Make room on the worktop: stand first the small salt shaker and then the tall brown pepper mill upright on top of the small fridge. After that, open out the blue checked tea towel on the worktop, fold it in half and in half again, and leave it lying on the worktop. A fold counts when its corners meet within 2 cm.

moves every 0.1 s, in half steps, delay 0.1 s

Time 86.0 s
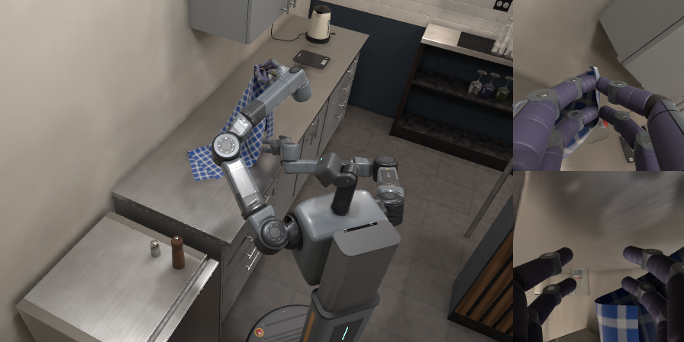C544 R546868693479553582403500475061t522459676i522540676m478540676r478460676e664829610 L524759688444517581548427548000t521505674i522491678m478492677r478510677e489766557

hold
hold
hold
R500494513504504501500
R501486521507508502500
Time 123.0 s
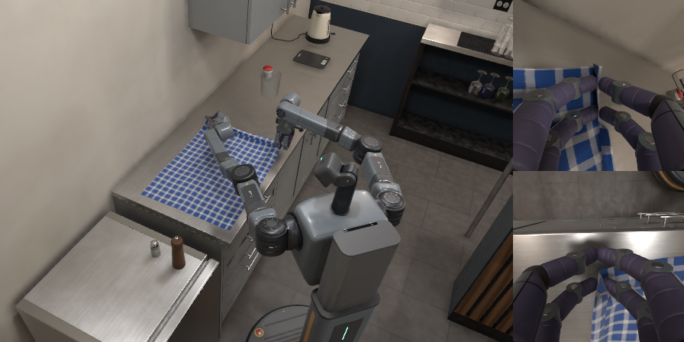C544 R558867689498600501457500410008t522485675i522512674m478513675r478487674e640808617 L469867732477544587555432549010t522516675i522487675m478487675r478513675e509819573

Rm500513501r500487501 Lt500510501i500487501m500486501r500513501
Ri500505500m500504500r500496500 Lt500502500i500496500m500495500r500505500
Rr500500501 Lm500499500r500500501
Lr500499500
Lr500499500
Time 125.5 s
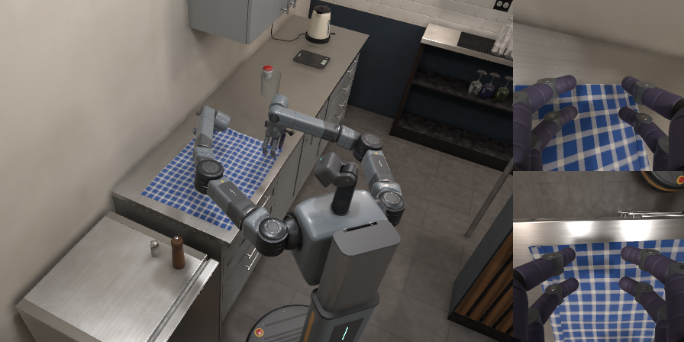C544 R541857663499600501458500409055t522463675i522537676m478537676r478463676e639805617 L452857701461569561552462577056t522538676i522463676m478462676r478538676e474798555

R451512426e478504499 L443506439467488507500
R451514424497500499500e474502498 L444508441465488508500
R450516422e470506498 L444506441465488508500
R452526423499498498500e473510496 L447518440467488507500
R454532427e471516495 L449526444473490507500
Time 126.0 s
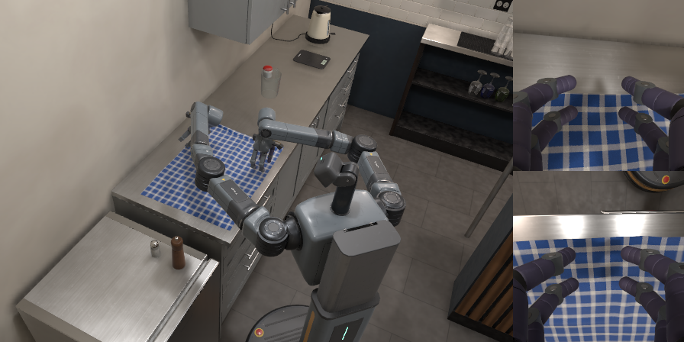C544 R527862642500600500458500409055t522463675i522537676m478537676r478463676e632807616 L435860683450580532544491589056t522538676i522463676m478462676r478538676e475796556

R466544444e477524495 L461540454480494505500
R479546469e486520496 L476542472
R491532486e493514498 L494534487
Re500502500 L501512497
R503500501
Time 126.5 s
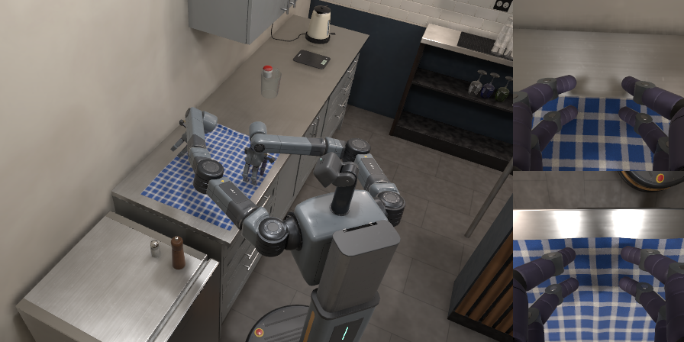C544 R522871633500600500459500409055t522463675i522537676m478537676r478463676e629811615 L430869676448582524542500591056t522538676i522463676m478462676r478538676e474799555

hold
hold
hold
R501508504 L501510502
R503516508 L503520503500498500500
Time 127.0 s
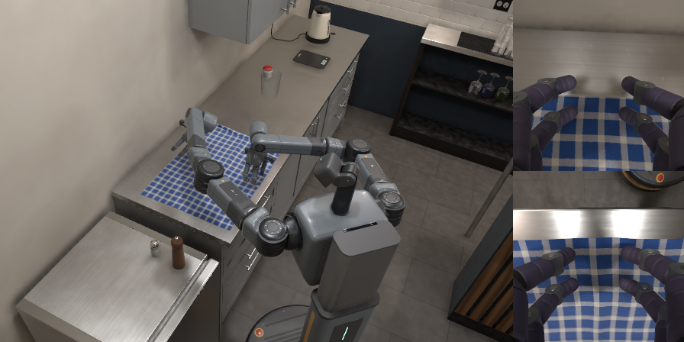C544 R522871634500600500459500409055t522463675i522537676m478537676r478463676e629811615 L430869676448582524542500591056t522538676i522463676m478462676r478538676e474799556

R503520508 L503524503
R501518504 L503518503
R500510500 L500508500
hold
L500508500
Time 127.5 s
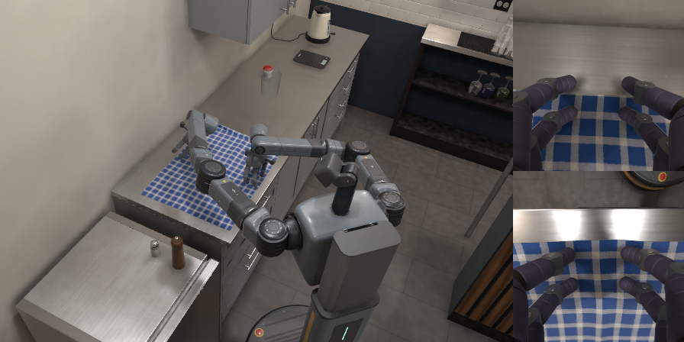C544 R522875635500600500459500409055t522463675i522537676m478537676r478463676e629813615 L430872676448582524541500591056t522538676i522463676m478462676r478538676e476801557

L500508500
Rt500503500i500496500m500496500r500504500 Lt500496500i500504500m500504500r500496500
Rt500504500i500495500r500505500 Lt500495500m500505500r500495500
Rt500504500m500496500r500505500 Lt500495500i500505500
Rt500504500i500495500m500496500r500505500 Lt500495500i500505500r500495500
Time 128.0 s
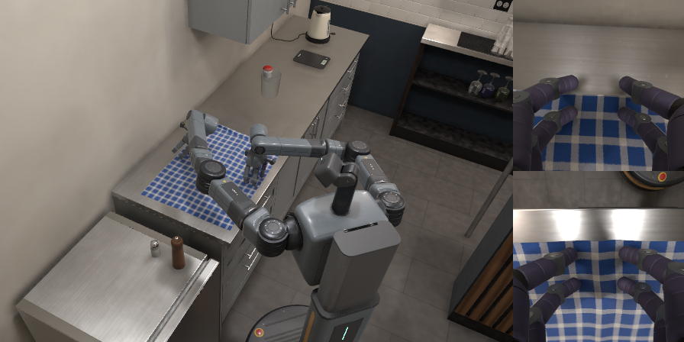C544 R522875634500600500459500409047t522467675i522533676m478534676r478467676e629813615 L430872676448582524541500591047t522533676i522467676m478463676r478535676e476801557

Rt500504500i500495500m500496500r500505500 Lt500495500i500504500m500505500r500495500
Rt500504500m500496500r500505500 Lt500495500i500504500
Rt500504500i500495500m500496500r500505500 Lt500495500i500504500m500499500r500495500
Rt500504500i500495500m500496500r500505500 Lt500495500i500504500m500499500r500495500
Rt500504500m500496500r500505500 Lt500496500i500504500r500495500
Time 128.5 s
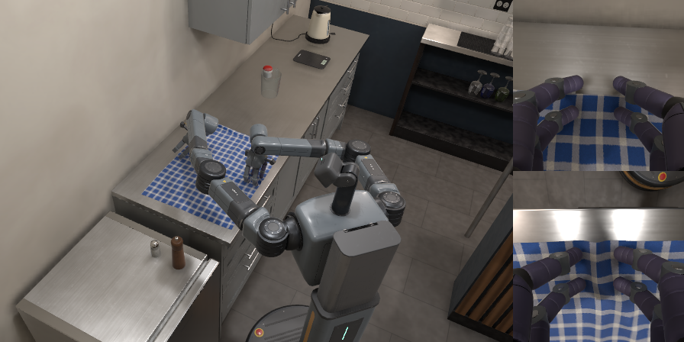C544 R522875635500600500459500409033t522474675i522526676m478527675r478475676e629813615 L430872677448582524541500591032t522524676i522473676m478463676r478530676e476801557

Rt500504500i500495500m500496500r500505500 Lt500496500i500504500r500495500
Rt500504500i500495500m500496500r500505500 Lt500496500i500504500r500495500
Rt500504500m500496500r500505500 Lt500496500i500504500r500495500
Rt500504500i500495500m500496500r500505500 Lt500496500i500504500r500495500
Rt500504500i500495500m500496500r500505500 Lt500496500i500504500r500495500
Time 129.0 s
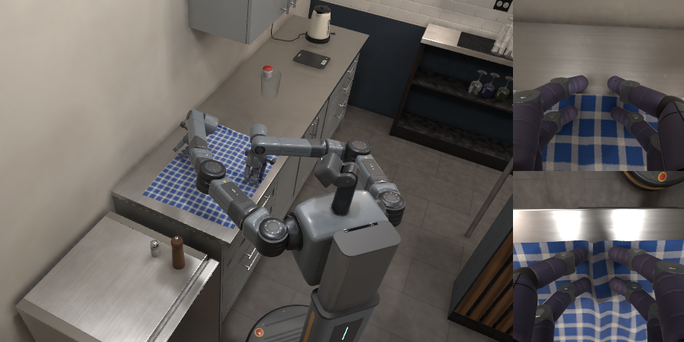C544 R522875635500600500459500409022t522479675i522521676m478522675r478481676e629813615 L430872677448582524541500591021t522519676i522479676m478463676r478526676e476801557

Rt500504501i500495500m500496501r500505500 Lt500496500i500504500r500495500
Rt500504501i500495500m500496501r500505500 Lt500496500i500504500r500495500
Rt500504500i500495500m500495500r500505500 Lt500496500i500504500r500494500
Rt500506500i500495500m500494500r500505500 Lt500496500i500504500
Rt500505500i500495500m500494500r500506500 Lt500496500i500504500r500494499
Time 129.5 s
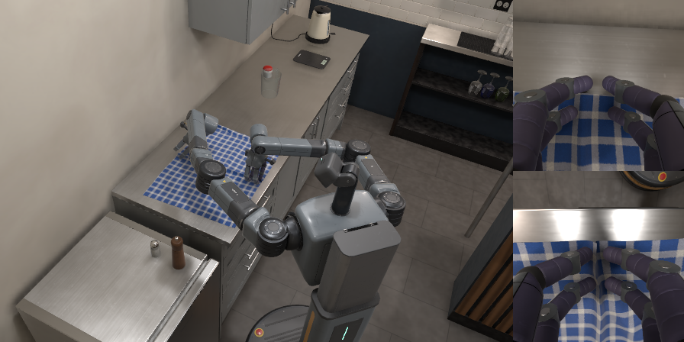C544 R522875635500600500459500409008t522486676i522514676m478515676r478488676e629813615 L431872677448582524541499591009t522512676i522484676m478462676r478522676e475801557

Rt500505500i500495500m500495500r500506500 Lt500496500i500504500r500494499
Rt500505500i500495500m500494500r500506500 Lt500496500i500504500r500494499
Rt500506500i500494500m500494500r500506500 Lt500496500i500504500r500495500
Rt500507499i500493499m500493499r500506499 Lt500496500i500504500r500496500
Rt500502499i500497499m500491499r500504499 Lt500495500i500505500r500496500
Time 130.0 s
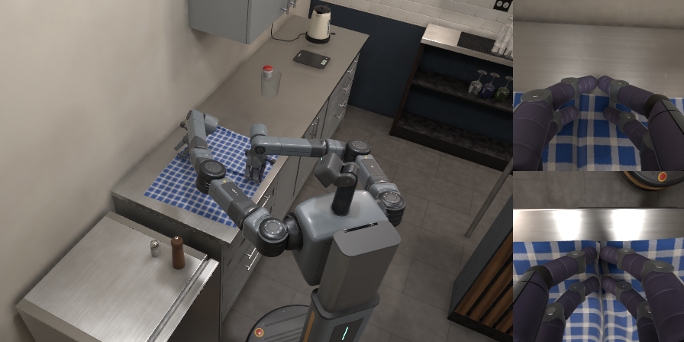C544 R522874635500600500459500409002t522490678i522512678m478512678r478492678e629813615 L430872677448582524541500591000t522506676i522489676m478463676r478515676e476801557

Rt500510495i500487494m500487494r500513494 Lt500495500i500505500m500499500r500495500
Rt500521490i500471485m500472485r500529484 Li500506499r500495500
Rt500530483i500460475m500459473r500542472 Li500508499r500495500
Rt500532482i500456472m500456471r500545470 Li500509499r500495500
Lr500494499
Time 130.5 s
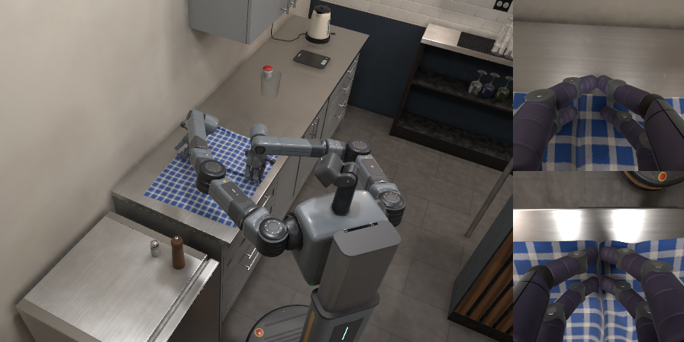C544 R522875635500600500459500409000t522492677i522511677m478510677r478493677e629813615 L431872677448582524541499591000t522506678i522491678m478462676r478511676e476801557

Lr500494499
Li500507497r500494500
Li500507497r500495500
Lr500495500
Lt500490496i500514494m500507499r500494497
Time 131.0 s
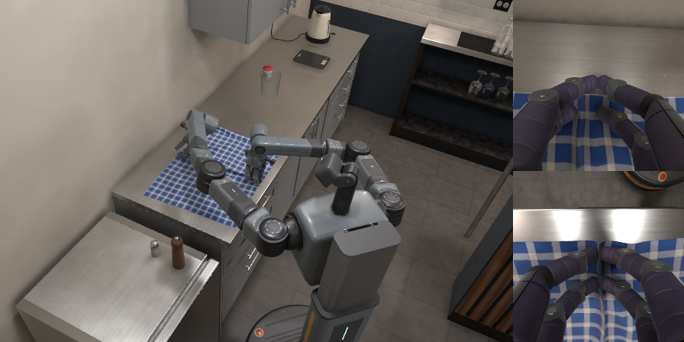C544 R522875635500600500459500409000t522492677i522511677m478510677r478493677e629813615 L431872677448582524541499591000t522506678i522491679m478462675r478505676e476801557

L497506497t500481490i500528486m500522495r500481489
L497502499t500472483i500541474m500536488r500470479
Lt500468479i500546468m500537485r500469478
L498498501t500469480m500530487r500474481
Lt500469481r500474482
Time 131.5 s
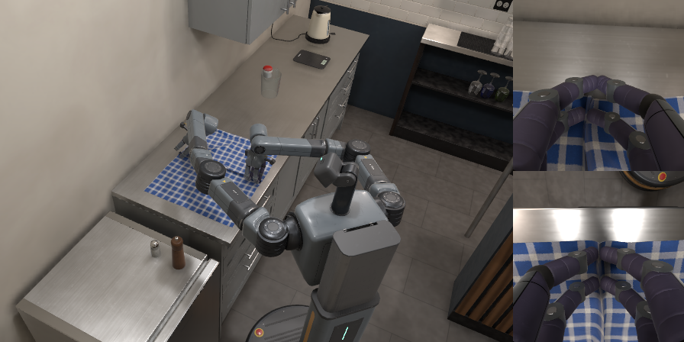C544 R522875635500600500459500409000t522492677i522511677m478510677r478493677e629813615 L430872677448582524541500591000t522504677i522492678m478475673r478494670e476801557

hold
hold
hold
hold
R501476502 L498474501501502491500
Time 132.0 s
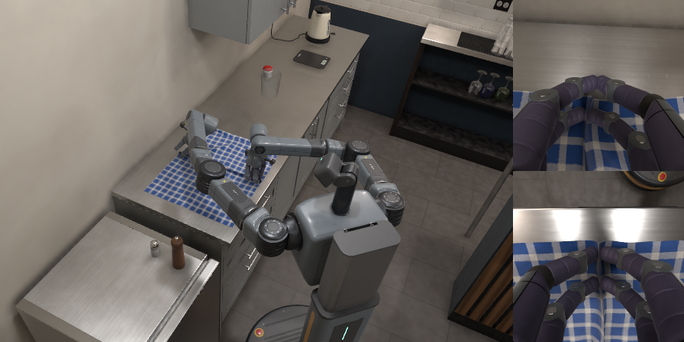C544 R522875635500600500459500409000t522492677i522511677m478510677r478493677e629813615 L430872677448582524541500591000t522504677i522492678m478475673r478494670e475801557

R501444502500502500500 L496444501502504482500
R500414500500504500500 L491416499504504473500
R501396497500506500500 L494404500506506468500
R502390499500506500500e490450501 L492398501506506468500
R501392502499504498500 L492396501505506471500
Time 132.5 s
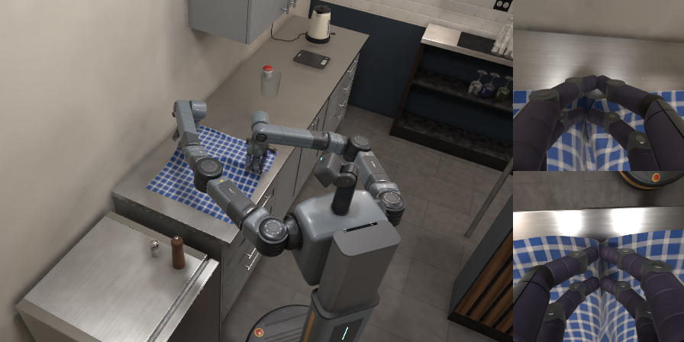C544 R522852635500600500455500411000t522492677i522511677m478510677r478493677e628804616 L429851677470591529543486589000t522504677i522492678m478475673r478494670e474795555

R501392502499506498500e484444495 L496396501507504478500
R500392500500506500500e493424492 L498396501509504489500
R501390497500506500500e494408487 L497394499508502497500
R501390497500506500500e490410482 L499390498510500503500
R502392499500506500500e487408475 L504392499510500505500
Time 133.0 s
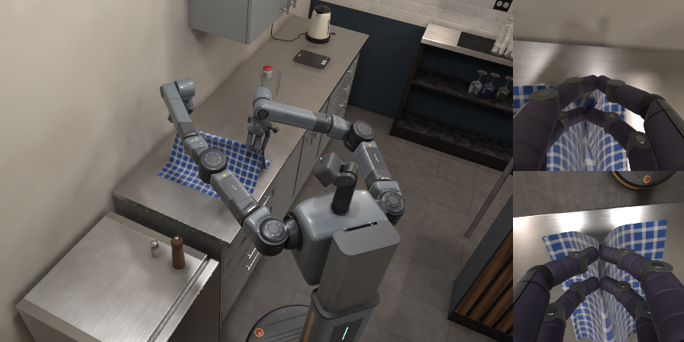C544 R522822635500600500450500413000t522492677i522511677m478510677r478493677e625783613 L429822677480591537544475586000t522504677i522492678m478475673r478494670e477784556

R501392502e486418471 L499392498510498505500
R499394509e480424467 L495396491508494504500
R498406520498494501500e470440468 L487406479506490500500
R495436535500480500500 L473436459502480493500
R492470549500470500500 L461468442498470488500
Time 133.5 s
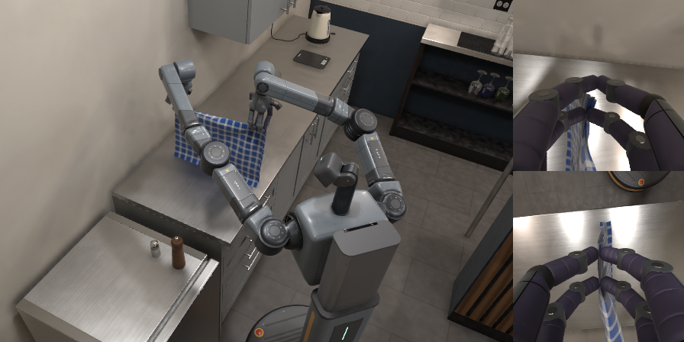C544 R522796639500600499455499411000t522492677i522511677m478510677r478493677e618765605 L426796672476588540536470588000t522504677i522492678m478475673r478494670e480774554

R487490555502466499500 L457490437495468485500
R485496556504466501500 L460496438494468483500
R483498555508466504500 L468496437494468483500
R483500555508466506500 L475496434492468484500
R480500553511466507500 L480496435490468484500
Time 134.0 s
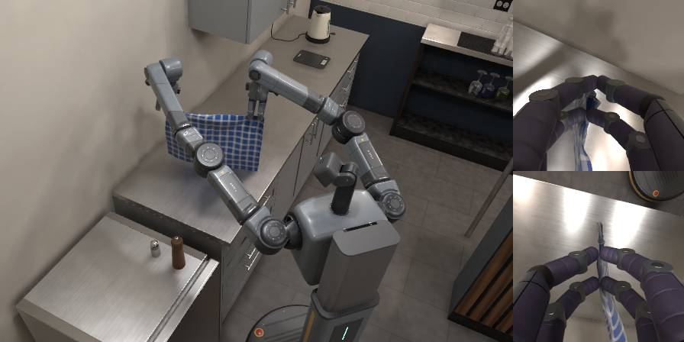C544 R517794656497600503489502401000t522492677i522511677m478510677r478493677e606767601 L415794653480594527500472596000t522504677i522492678m478475673r478494670e474771547

R475502551516466509500e478500491 L481498439490468484500
R470502548519468512500e495500498 L484500442490470484500
R470500546522472514500 L491500444490472484500
R469500545524472513500 L496498444489472487500
R466500543524472513500 L496498446489472487500
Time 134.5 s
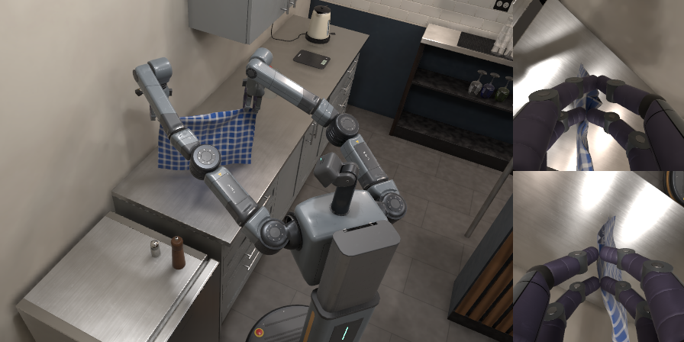C544 R510795668485598516514518403000t522492677i522511677m478510677r478493677e603769599 L412794638487598516472481594000t522504677i522492678m478475673r478494670e471770544

R464500542523472511500 L498498450489472487500
R459502542525472510500t500531482 L499500449489470487500
R455502541527474510500r500544470 L502500451487470486500
R454502539527474510500 L504500450487472487500
R453502535527474510500 L510500456492474490500
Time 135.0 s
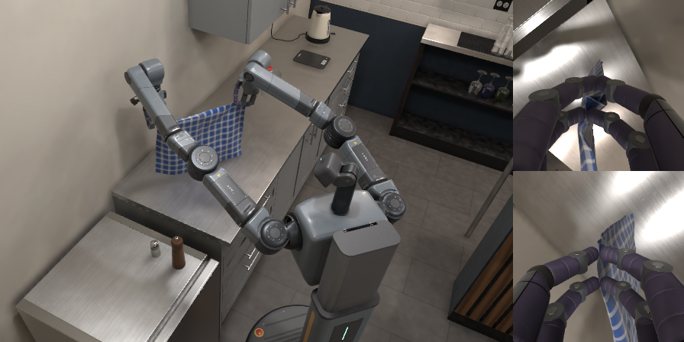C544 R498795680471591531536540416000t522492677i522511677m478510677r478493677e600772599 L412794624496600503446495584000t522504677i522492678m478475673r478494670e469769541

R452502533529476509500e502510506 L510500454496472493500
R447500531529476509500e504512505 L512498456496472495500
R447500529529476511500e503514508 L515498459497474497500
R448502528531478510500 L517498463499474496500
R450504528531478510500 L517500464499474498500e475504452
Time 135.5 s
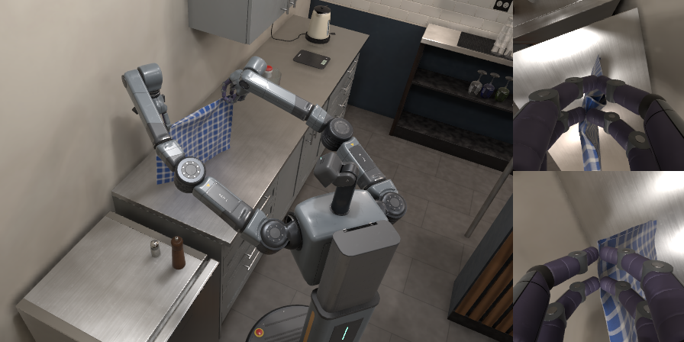C544 R484795689456578545548562439000t522492677i522511677m478510677r478493677e598775599 L415794613499600500426499567000t522504677i522492678m478475673r478494670e458773526

R446504523531480510500 L519498468499474498500e480498454
R445504517533482510500 L521498469499474498500e484498459
R442502516533482510500i500456472 L520500472499476498500e485502463
R446504516531482510500 L520500472499478498500e488502464
R457504515527486510500 L516500480499480498500
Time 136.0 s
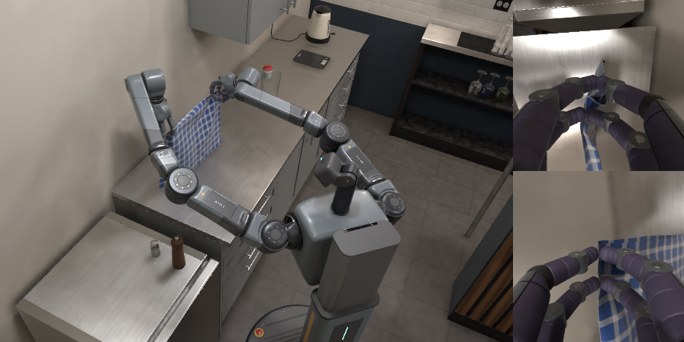C544 R469795695442560556551580468000t522492677i522511677m478510677r478493677e596781600 L421794605500600500412500548000t522504677i522492678m478475673r478494670e453773514

R468504511522490507500 L512498485499486498500
R483500506512494504500 L508498493499494498500
L503498497500498500500
hold
hold
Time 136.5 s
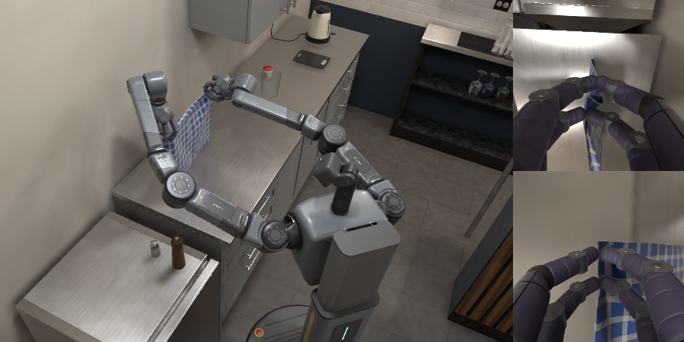C544 R465795696438552558550584479000t522492677i522511677m478510677r478493677e595783600 L422794603500600500409500541000t522504677i522492678m478475673r478494670e453773512

R500500500
hold
L502498499
hold
hold
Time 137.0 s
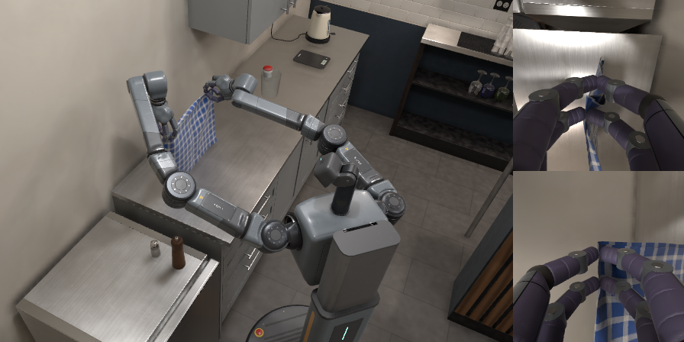C544 R465795696438552558550584479000t522492677i522511677m478510677r478493677e595783600 L422794603500600500409500541000t522504677i522492678m478475673r478494670e453773512

hold
hold
hold
hold
hold
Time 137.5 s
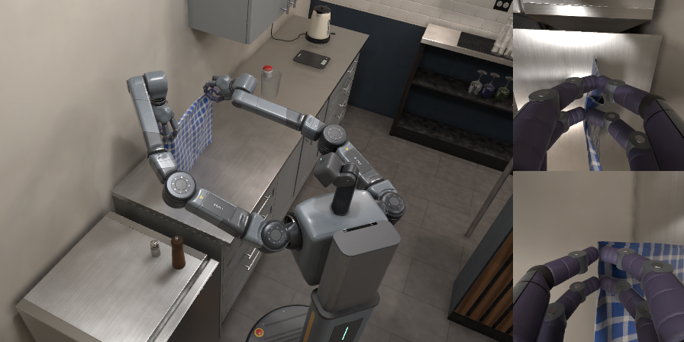C544 R465795696438552558550584479000t522492677i522511677m478510677r478493677e595783600 L422794603500600500409500542000t522504677i522492678m478475673r478494670e453773512

hold
hold
hold
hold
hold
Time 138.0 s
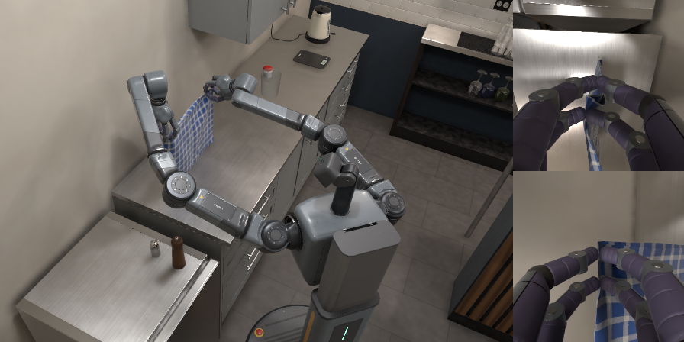C544 R465795696438552558550584479000t522492677i522511677m478510677r478493677e595783600 L422794603500600500409500542000t522504677i522492678m478475673r478494670e453773512

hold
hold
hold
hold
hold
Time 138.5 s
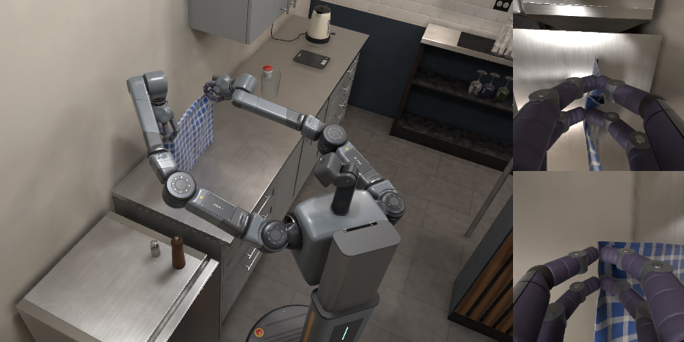C544 R465795696438552558550584479000t522492677i522511677m478510677r478493677e595783600 L423794603500600500409500542000t522504677i522492678m478475673r478494670e453773512

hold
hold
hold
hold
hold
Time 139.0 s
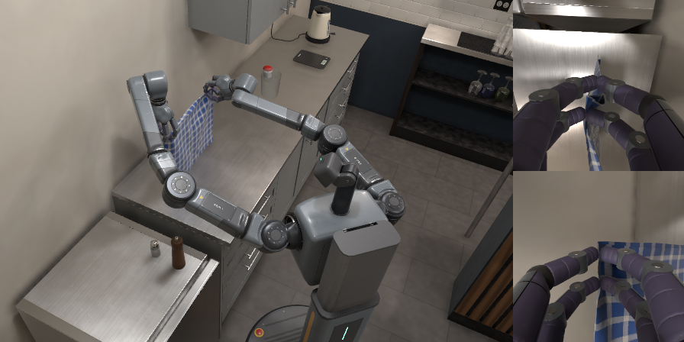C544 R465795696438552558550584479000t522492677i522511677m478510677r478493677e595783600 L422794603500600500409500542000t522504677i522492678m478475673r478494670e453773512

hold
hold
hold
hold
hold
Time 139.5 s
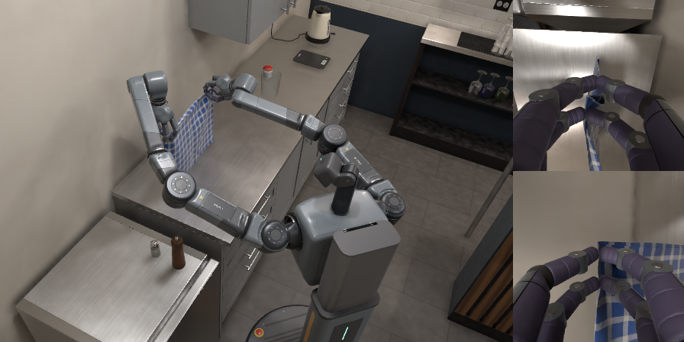C544 R465795696438552558550584479000t522492677i522511677m478510677r478493677e595783600 L422794603500600500409500542000t522504677i522492678m478475673r478494670e453773512

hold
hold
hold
R504502499 L501502497
R513520495494500494500 L512522492
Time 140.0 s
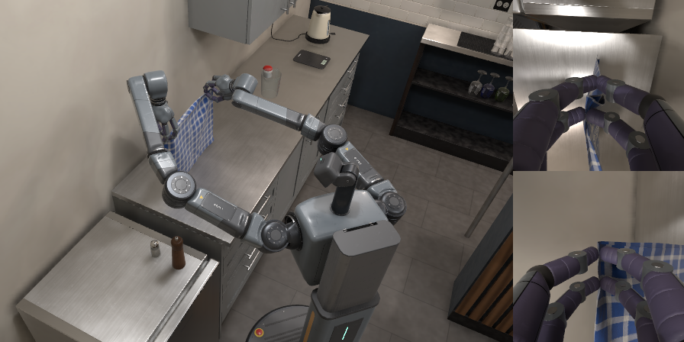C544 R465795696438552558550584479000t522492677i522511677m478510677r478493677e596783600 L423794602500600500409500542000t522504677i522492678m478475673r478494670e453773511

R526540489488500485500 L525544485
R540544482484498478500 L539552478
R555540475479498471500 L553548471
R564534470477498470500 L565540467
R569532468477498470500 L570534465
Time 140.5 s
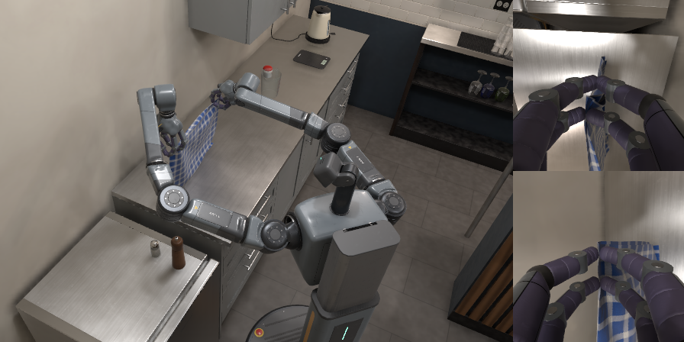C544 R477807691450572548566567467000t522492677i522511677m478510677r478493677e600782603 L434807596499600500409499542000t522504677i522492678m478475673r478494670e448782499

R573542466478498472500e528488514 L574544464
R573558466478498474500e539498520 L574560464
R571570467479496476500e544508523 L573572466
R570576470480496477500e543512521 L571576467
R570578470480496479500 L571578467
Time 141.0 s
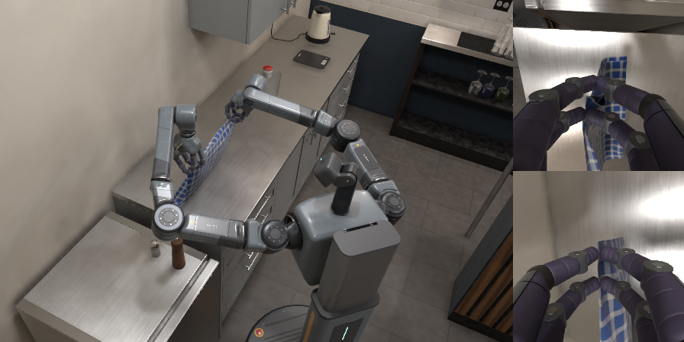C544 R499826680470590530581541458000t522492677i522511677m478510677r478493677e612783609 L456825586499600500409499542000t522504677i522492678m478475673r478494670e446790486

R569578468481496481500 L570578465
R567578468483496481500 L570578465
R567578468482496479500 L569578468
R567578468480496479500e529518511 L569578468
R565578469481496481500e533520510 L569578466
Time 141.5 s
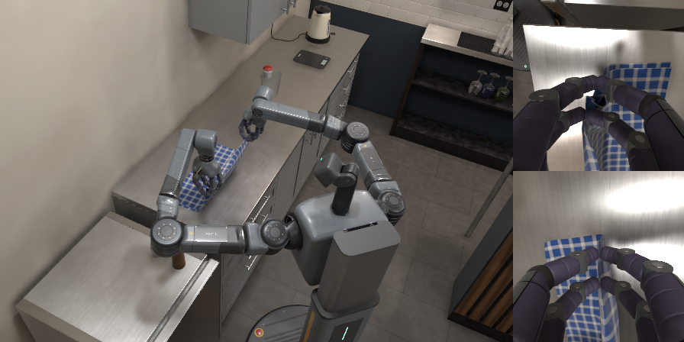C544 R516845672484598515587521456000t522492677i522511677m478510677r478493677e623789613 L473845578499600500409499541000t522504677i522492678m478475673r478494670e446797477

R565578469483496481500e530524509 L569576466
R565574469483498482500e526520508 L567572468
R564566472487498486500e532518508 L564564470
R560560473490496489500 L560558471
R556550472493496492500 L556548472
